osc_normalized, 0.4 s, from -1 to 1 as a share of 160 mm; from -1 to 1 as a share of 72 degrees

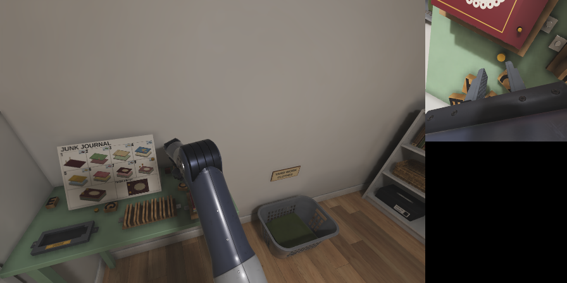R 645 -22 69, -3 -25 -97, -57 80 -19, 36. Base. Camera 24 118 696, 78 -33 -53, -39 -92 0

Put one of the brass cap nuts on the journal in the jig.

[-0.055, -0.046, -0.156, 0.157, -0.089, -0.483, 0.35, 0.000, 0.000, 0.000]
